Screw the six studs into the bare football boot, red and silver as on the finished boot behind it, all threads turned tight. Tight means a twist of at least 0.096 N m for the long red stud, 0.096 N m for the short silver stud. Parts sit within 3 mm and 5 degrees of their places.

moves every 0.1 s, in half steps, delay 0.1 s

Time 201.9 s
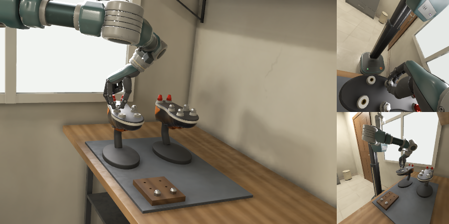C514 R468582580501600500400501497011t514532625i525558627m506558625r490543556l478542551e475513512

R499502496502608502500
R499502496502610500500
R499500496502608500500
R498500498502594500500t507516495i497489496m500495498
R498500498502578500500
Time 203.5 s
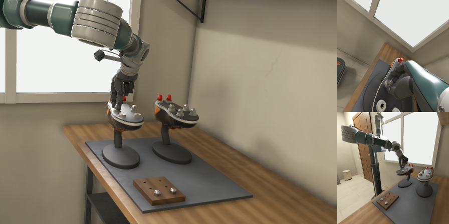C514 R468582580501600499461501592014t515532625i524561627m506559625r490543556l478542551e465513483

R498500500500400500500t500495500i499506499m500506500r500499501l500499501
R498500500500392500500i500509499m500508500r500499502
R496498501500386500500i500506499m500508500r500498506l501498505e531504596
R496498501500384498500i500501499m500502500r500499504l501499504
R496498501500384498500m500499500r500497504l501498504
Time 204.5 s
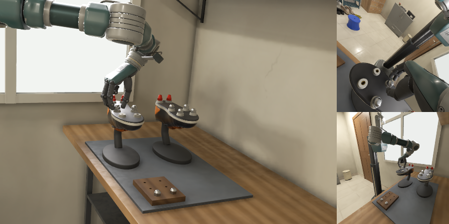C514 R468582580499600501427500432026t515526625i523568626m506568625r490540565l479538558e476514523

R500496500499386496500l500501501
R500496500500386498500e497468525
R498500498500386498500
R498500500500386498500
R496500501500386500500e500478478
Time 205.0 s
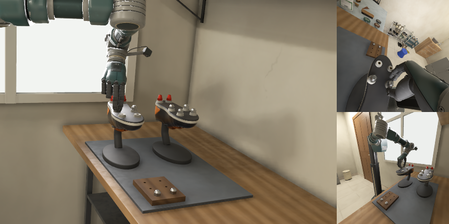C514 R469582580499600501522501402026t515526625i523567626m506568625r490540566l479539560e475504532

R496498501500386500500
R496498501500386500500
R496498501500386500500
R496498501500386500500e494510397
R496498499502386500500e485528368
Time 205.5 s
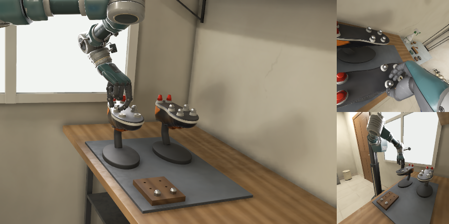C514 R468582580498600500595501469026t515526625i523567626m506568625r490540566l479539560e475500520

R498500498502384500500e470544355
R498500498502386498500
R500498500502400498500
R500496502502416500500e462522410
R500498502502438500500
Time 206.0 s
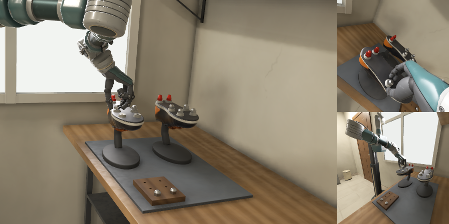C514 R468582580500600498577501564026t515526625i523567626m506568625r490540566l479539560e468507489

R500500500502458500500
R500498500502478500500
hold
hold
R498500500
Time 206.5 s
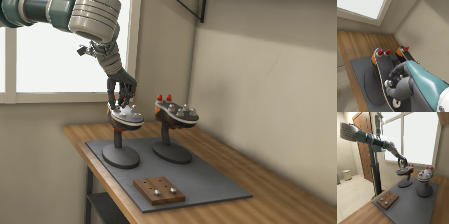C514 R468582580501600499551500586026t515526625i523567626m506568625r490540566l479539560e464509481

Rt500505500i500496500m500497500
Rt500507500i500494500m500495500
Ri500494500m500495500
R496500501500502500500t500507499i500494499m500495500
Rt500501499i500494500m500495500
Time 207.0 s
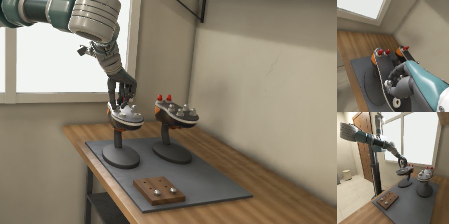C514 R468582580500600499552500586015t515531625i524561626m506562625r490540566l479539560e464509481

R496500501500504500500i500499500m500495500
R498500500500510500500t501503500i500498500m500499500
R496500499500520500500t501509498i499497499m500499499r500500499
R496498499500532500500t502514497i499495498m500497498r500500497l500500497
R496500501500552500500t502512497l501500497
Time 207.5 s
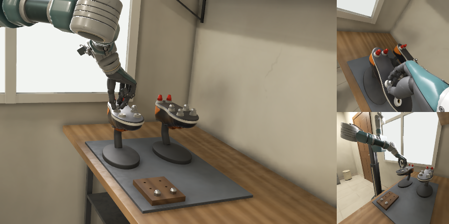C514 R468582580500600499563500578013t514533625i524560626m506560626r490540565l478539559e465509483

R498500502498572500500i499494498m500495498r500500497
R498500502498590500500t502511497i499493498r500500497l501501498e537494587
R498500502500602500500t502512497m499495498r500500497l501500498
R498500500500608498500t503514496i499493498m499495498r500500497l500500498
R498500500498608500500r500500497l500500498
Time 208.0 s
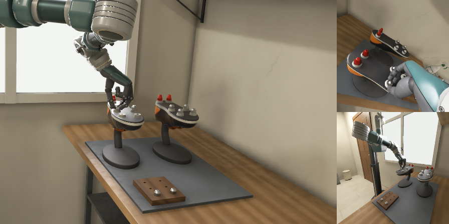C514 R468582580499600500598501518012t513532625i524559626m506559625r490540561l479540555e472509499

R498500500498608500500l500500498e515510601
R498500500498608500500r500501498l500501498
R498500500498608500500
R500500498498608500500
R500498498498610500500r499501499l500501499
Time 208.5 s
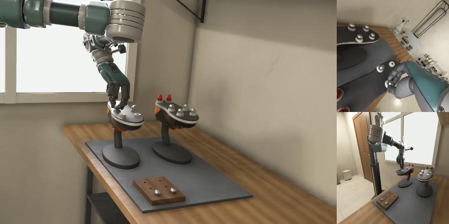C514 R468582580499600501571501429012t513533625i524559626m506559625r491541558l479541552e476513523

R500498498498610500500
R500500498500608500500
R498500498500608500500r500501499
R498498498500610502500t505515496l500500499
R497498496500610502500e504436491
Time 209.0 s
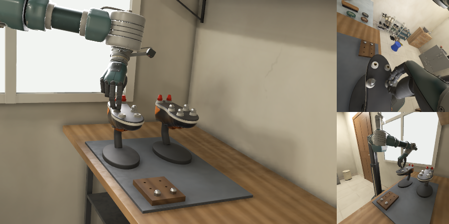C514 R468582580501600500482500402012t513532625i524559626m506559625r490542556l478542552e475519528

R497500496500608502500
R499498496502610500500
R499500496502610502500
R499500496502610502500
R497498496500610502500e493484424
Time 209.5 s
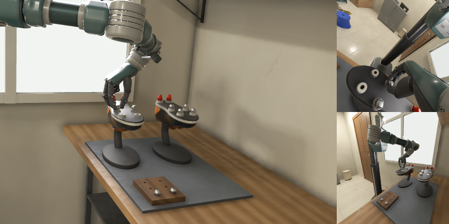C514 R468582580501600500409501459012t514532625i524559626m506558625r490542556l478542551e476513520

R497498496500610500500
R497498496502608500500
R497498496502608502500t504515495i498493497r500501500
R497498496502610502500
R495498497502608500500
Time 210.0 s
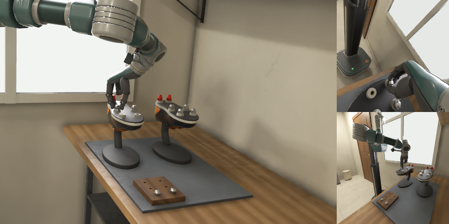C514 R468582580501600499415501553012t514533625i524560626m506559625r490543556l478542551e472511498

R496498499502594500500
R496496499502578500500
R496496499502556500500
R494496501502536500500
R496496501502518500500
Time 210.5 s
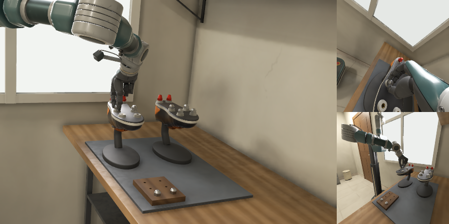C514 R468583580501600499469501595012t514534624i524560626m506560625r490543556l478542551e465511482

hold
hold
R496496501502498500500t503510497i499493498m500496498
R496498499502492500500t501503499i500498499m500499499
R496498499500480500500t500499500i500501500m500501500
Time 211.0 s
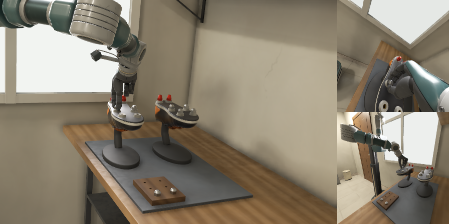C514 R468583580500600500473501596012t514533624i524560626m506560625r490543556l478542551e464511481

R496498501500466500500t500499500i500501500m500502500
R496498501500444500500t500498500i500502500m500502500
R498498500500424498500t500498500i500503500m500502500
R498500500500406498500t500495500i500505500m500505500r500499501l500499501
R496500501500394500500t501495500m500506500r500498504e535492587
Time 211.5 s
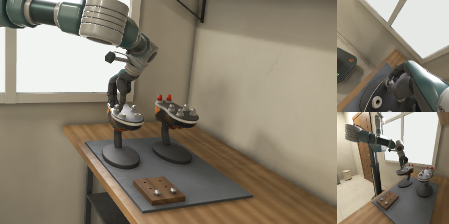C514 R468582580501600499432501573018t514530625i524564626m506563625r490543556l478542551e468511488

R496498501500390500500t501497500m501505500r500499503l501498505
R498496502500390500500m501501500r500499507l501499504
R498500500500390500500r500499505
R498500500500390498500r500499505l500500502
R498500498500390498500
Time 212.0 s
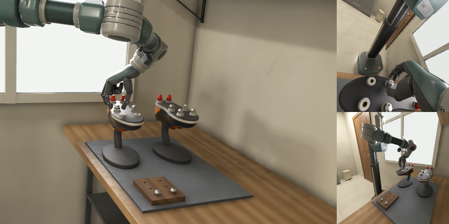C514 R468582580500600501404500473026t514526625i524567626m507568625r490540564l478540556e475511515

R498500500498388498500r500500502l500500502
R500500500498388498500
R500500500500390498500l500500502
R498500498502390498500e496472542
R498498500502390498500e495450538
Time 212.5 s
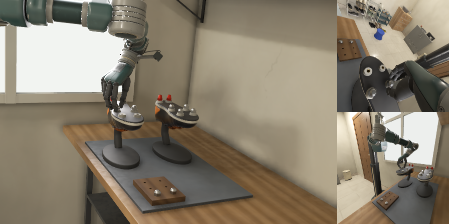C514 R468583580499600501461500408026t514526625i524567626m507568625r490540566l478539558e476510528

R498498500500390498500l501500501e495452525
R498498500500390498500
R498500500500390498500
R498500498500390500500
R496500499500390500500
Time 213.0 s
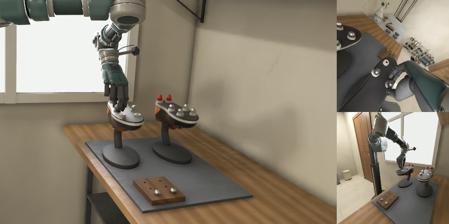C514 R468583580499600501557501418026t514526625i524567626m507568625r490540566l479539559e475501532

R496500501500390498500
R496498503500390498500e499498421
R496498501500390500500e493524391
R496500499500390500500e485540368
R498500498502390500500e471542359
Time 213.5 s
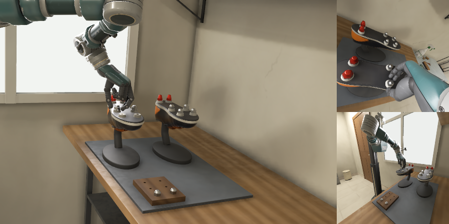C514 R468583580499600499600501504026t514526625i524567626m507568625r490540566l479539559e475500514

R500498500502390500500e458538366
R500498500502394500500
R500498500502404500500
R500498502504418499500
R500498502504440499500
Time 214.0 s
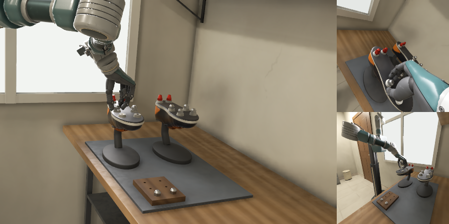C514 R468583580500600498556502583026t514526625i524567626m507568625r490540566l479539559e466508484

R502498500502460500500
R500500500500480500500
R498500500
hold
hold
R498498498500508500500t501506500i500494500m500495500
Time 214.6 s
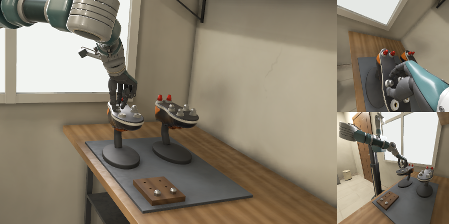C514 R468583580500600499534501594026t514526625i524567626m507568625r490540566l479539559e463508479

R498498498500514500500
R498498500500512500500t500505500i500494500m500495500
Rt500505500i500496500m500495500
R498500500500502500500t500505500i499499499m500495500
R498500498500504500500t500500499m500495500
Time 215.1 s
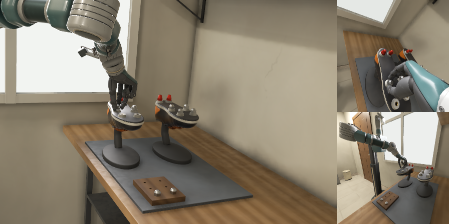C514 R468583580500600499541501591015t515532625i524562626m507561625r490540566l479539559e463509480

R498500500500508500500t500504499i499496499m500499499
R496500501500512500500t501509497i499492499m499497498r500500498l500500499
R496498501500524500500t501512497m499497498r500500497l500500497
R496498499500538500500
R496500501500558500500i499494498m500496498r500500497l501500497
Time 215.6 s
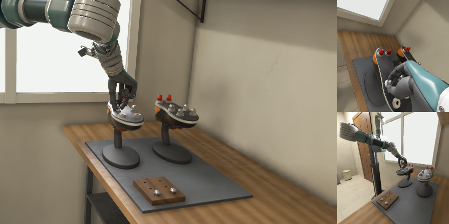C514 R469583580500600499550501587012t514533625i524560626m506559625r490540565l479539558e464509480

R496500501500574500500i499493498r500500497
R496500501498590500500r500500497l501501498
R496500501498600500500t503512497r500500497l500500498
R496500501498604498500t504513496i498492497m500496499l500500498
R496500501498606498500t504514496r500501497l500500498
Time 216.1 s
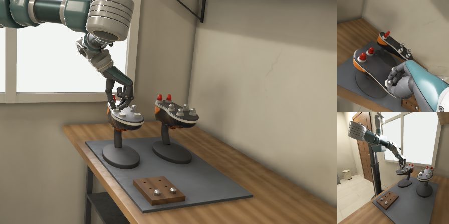C514 R468583580499600500594501534011t513534624i524560626m506558624r491540560l479540554e471509496

R498500500498606500500l500501498
R498502500498606500500e512508591
R496502501498604500500r499501499l500501499
R496500501498604500500
R498500498500606502500
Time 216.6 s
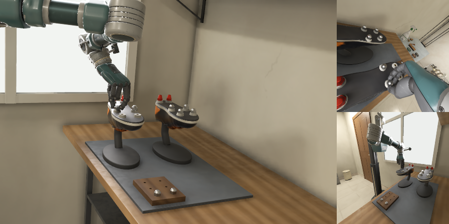C514 R468583580500600500583500444010t513534625i524560626m506558625r490541557l479541552e476512522

R498500498500606502500t505514495r500501499l500501499
R498500498500606502500
R498500498498606500500
R498500498500606502500
R498500498500604502500
